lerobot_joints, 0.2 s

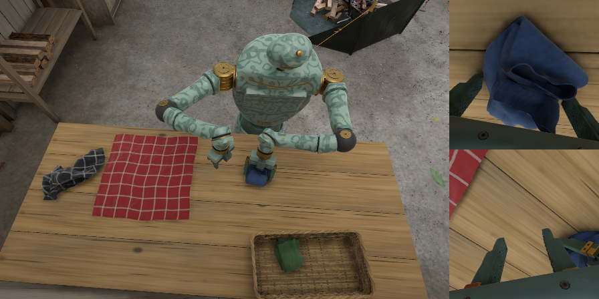R joints 109 50 -75 113 145 -132 62, 501 -228 910, 1 -1 -100, -77 64 -1, 50. L joints 112 6 -102 107 92 -93 120, 507 -55 798, 41 -10 -91, 24 97 1, 110. Torso joints 158. Base. Camera 978 -192 1900, -48 -2 -88, -6 100 1
{"right_j1.pos": 108.6, "right_j2.pos": 50.1, "right_j3.pos": -74.7, "right_j4.pos": 113.2, "right_j5.pos": 144.6, "right_j6.pos": -132.1, "right_j7.pos": 61.7, "right_grip.pos": 45, "left_j1.pos": 111.7, "left_j2.pos": 6.3, "left_j3.pos": -102.0, "left_j4.pos": 107.1, "left_j5.pos": 92.2, "left_j6.pos": -92.9, "left_j7.pos": 119.7, "left_grip.pos": 100, "t1.pos": 158.1, "forward.pos": 0.0, "left.pos": 0.0, "turn_left.pos": 0.0}

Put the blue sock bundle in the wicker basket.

{"right_j1.pos": 108.6, "right_j2.pos": 50.1, "right_j3.pos": -74.7, "right_j4.pos": 113.1, "right_j5.pos": 144.6, "right_j6.pos": -132.1, "right_j7.pos": 61.6, "right_grip.pos": 45, "left_j1.pos": 111.1, "left_j2.pos": 6.2, "left_j3.pos": -102.4, "left_j4.pos": 107.0, "left_j5.pos": 91.4, "left_j6.pos": -92.6, "left_j7.pos": 119.8, "left_grip.pos": 100, "t1.pos": 158.1, "forward.pos": -0.1, "left.pos": 0.0, "turn_left.pos": 0.0}
